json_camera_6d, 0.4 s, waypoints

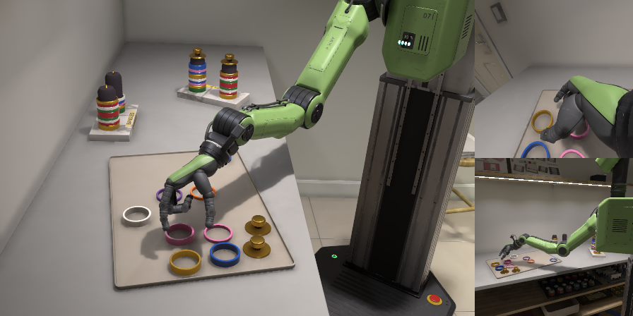R -95 124 992, 7 97 -25, -99 4 -14, 45, tips 15 6 125, 15 87 126, 6 44 74, -10 40 66. Base. Camera 1450, 5 -88 -47
{"arm": {"position": [-0.095, 0.124, 0.992], "rotation": [0.121, -0.253, -0.960, -0.990, 0.042, -0.136], "gripper": 0.045, "thumb": [0.015, 0.006, 0.125], "index": [0.015, 0.087, 0.126], "middle": [0.006, 0.044, 0.074], "ring": [-0.010, 0.040, 0.066]}, "base": [0.000, 0.000, 0.000]}

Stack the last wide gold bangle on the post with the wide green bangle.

{"arm": {"position": [-0.102, 0.169, 0.972], "rotation": [0.224, -0.150, -0.963, -0.968, 0.078, -0.237], "gripper": 0.045, "thumb": [0.016, 0.005, 0.125], "index": [0.015, 0.087, 0.126], "middle": [0.006, 0.044, 0.074], "ring": [-0.010, 0.040, 0.066]}, "base": [0.000, 0.000, 0.000]}
